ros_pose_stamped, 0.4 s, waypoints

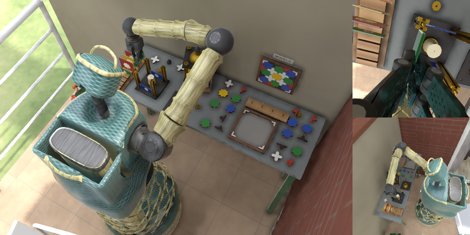R 501 162 229, 0 0 -100, -4 -100 0, 3. Base. Camera -401 -694 1678, 40 29 -87, 49 -87 -6
pose: {position: {x: 0.5007, y: 0.1616, z: 0.2287}, orientation: {x: -1.000, y: 0.022, z: 0.002, w: 0.002}}
gripper: {position: 0.0031}
base: {forward: 0.0000, left: 0.0000, turn_left: 0.000}

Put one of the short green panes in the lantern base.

pose: {position: {x: 0.5022, y: 0.1588, z: 0.1213}, orientation: {x: -1.000, y: 0.015, z: -0.001, w: -0.008}}
gripper: {position: 0.0000}
